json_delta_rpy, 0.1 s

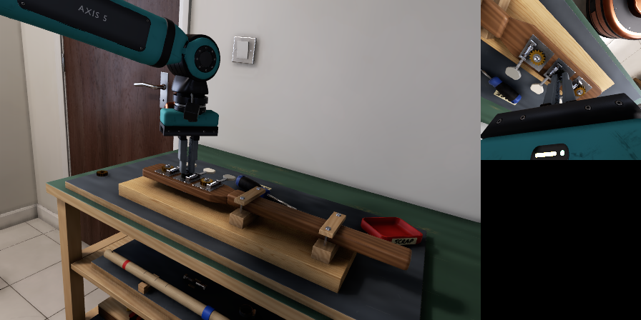R 582 -204 109, 0 -1 -100, -78 62 -1, 7. Camera 66 -582 335, 86 42 -30, 47 -88 11

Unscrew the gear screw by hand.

{"arm": {"position": {"x": 0.0, "y": -0.1, "z": 0.0}, "rotation": {"roll": 0.2, "pitch": -0.1, "yaw": 11.6}, "grip": 0.00}}
